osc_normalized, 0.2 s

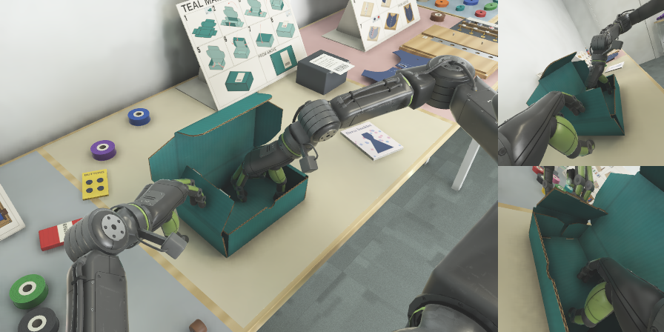R 498 6 17, 1 1 -100, 73 68 1, 56, tips 13 9 124, 23 80 125, 6 80 125, -10 41 64, -21 39 58. L 481 198 93, 6 -45 -89, -45 79 -42, 56, tips 15 -11 125, 24 -82 126, 6 -83 125, -10 -40 66, -22 -40 59. Base. Camera 26 482 669, 56 -52 -65, -67 -74 2

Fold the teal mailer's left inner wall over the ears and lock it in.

[0.000, 0.000, 0.000, 0.000, 0.000, 0.000, -0.16, 0.000, 0.000, 0.000, 0.000, 0.000, 0.000, 0.000, 0.000, 0.000, 0.000, 0.000, 0.000, 0.000, 0.000, 0.000, 0.002, -0.061, -0.013, -0.007, -0.070, -0.183, -0.18, 0.000, 0.000, 0.000, 0.000, 0.000, 0.000, 0.000, 0.000, 0.000, 0.000, 0.000, 0.000, 0.000, 0.000, 0.000, 0.000, 0.000, 0.000]
